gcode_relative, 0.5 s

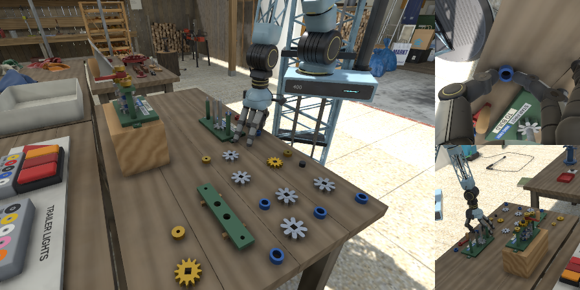R 385 -180 22, -1 0 -100, 96 -27 -1, 21, tips 0 -26 174, 30 111 167, 0 18 175, -30 106 172. Base. Camera 1179 -36 436, -79 -31 -52, -36 93 -2

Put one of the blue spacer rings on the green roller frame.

G91 G1 X-0.3 Y-2.2 Z78.5 A0.0 B0.0 C-0.3 S6.4
M100 (thumb) 0.0 -5.6 2.9
M100 (index) 0.0 -9.7 5.8
M100 (middle) 0.0 7.2 2.9
M100 (ring) 0.0 -1.5 0.8
